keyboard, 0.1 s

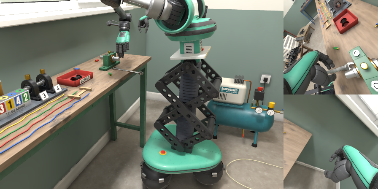R 13 262 1820, -5 100 3, -85 -6 52, 17, tips 15 24 125, 15 69 125, 6 44 75, -10 40 66, -21 39 60. L -116 336 1360, 8 99 9, 20 -10 97, 19, tips 15 -30 124, 23 -63 125, 6 -65 125, -10 -40 66, -21 -39 60. Base. Camera 1227, 0 40 92, 100 -1 0

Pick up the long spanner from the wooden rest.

R> x1 L> a1 f1 s8 i5 l1 z14
